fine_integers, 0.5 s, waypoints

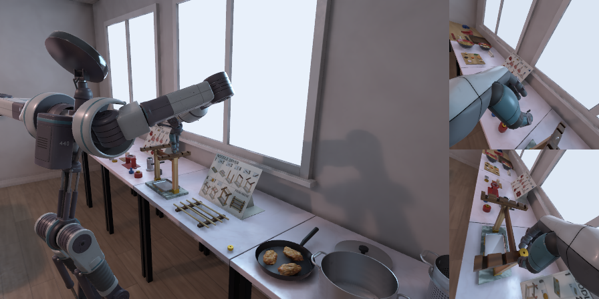R 629 4 1109, 0 0 -100, 80 60 0, 17, tips 21 40 153, 34 78 155, 9 76 154. L 616 431 1230, 58 -58 -58, -70 -71 0, 47, tips 21 -24 153, 30 -91 155, 6 -91 154. Base. Camera -675 -1155 1577, 83 50 -26, 53 -85 3
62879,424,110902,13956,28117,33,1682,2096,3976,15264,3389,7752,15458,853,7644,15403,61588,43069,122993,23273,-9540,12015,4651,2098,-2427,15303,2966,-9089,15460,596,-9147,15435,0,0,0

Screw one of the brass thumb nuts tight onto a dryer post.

62674,553,110785,24510,19619,51,150,2368,5577,14763,3275,6871,15157,821,6901,15127,61550,43121,122983,23272,-9538,12015,4634,2096,-2438,15304,2962,-9085,15461,598,-9139,15431,8,-16,-2
